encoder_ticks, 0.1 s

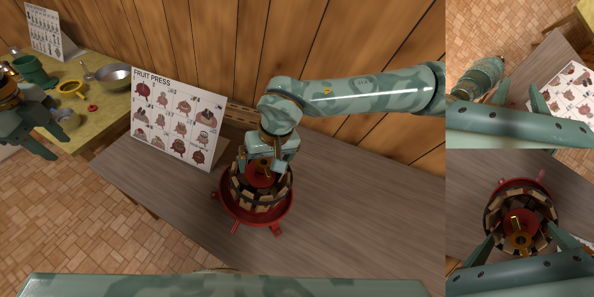R joints 97 32 -103 117 -123 95 48, 385 -106 219, 1 -2 -100, -17 99 -2, 110. L joints 84 80 -68 124 138 -125 -3, 361 369 321, 1 1 -100, 100 -1 1, 40. Torso joints 381. Base. Camera 126 1 630, 60 1 -80, 1 -100 0
3157,2407,875,3381,648,3132,2589,110,3006,2953,1270,3454,3614,629,2018,40,381,0,0,2048

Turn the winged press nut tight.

3138,2352,897,3432,632,3147,2688,110,3006,2953,1270,3454,3614,629,2017,40,381,0,0,2048
